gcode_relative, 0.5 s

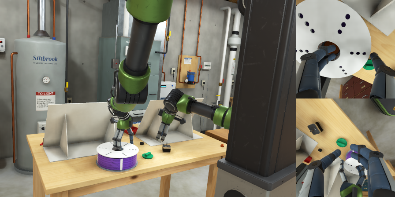R 480 -201 1001, 31 3 -95, -66 73 -19, 22, tips 0 -20 145, 12 19 147, -12 19 146. L 601 -67 932, -3 4 -100, 33 -94 -5, 88, tips 0 72 145, 12 -33 147, -12 -33 147. Base. Camera -352 569 1379, 77 -62 -17, -62 -78 7

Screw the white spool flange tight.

T1 G91 G1 X0.0 Y0.0 Z0.0 A0.0 B0.0 C0.0 S22.0
T2 G91 G1 X1.5 Y0.7 Z-0.2 A0.0 B0.0 C2.0 S88.2
